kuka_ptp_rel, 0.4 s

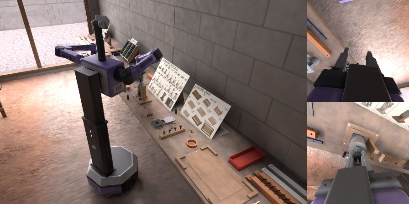R joints 115 16 59 101 90 75 -135, 453 -19 209, 0 0 -100, 11 -99 0, 22. L joints 59 114 116 121 -52 -97 -116, 330 501 252, 0 0 -100, -43 90 0, 52. Torso joints 814. Base. Camera -938 -1329 1131, 66 54 -52, 63 -77 -1

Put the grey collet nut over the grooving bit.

R: PTP_REL {A1 -0.23, A2 -0.46, A3 0.08, A4 -0.20, A5 -0.08, A6 -0.11, A7 0.37}
R: GRIP(0.0)
L: PTP_REL {A1 0.02, A2 0.04, A3 -0.06, A4 -0.02, A5 -0.01, A6 0.06, A7 -0.09}
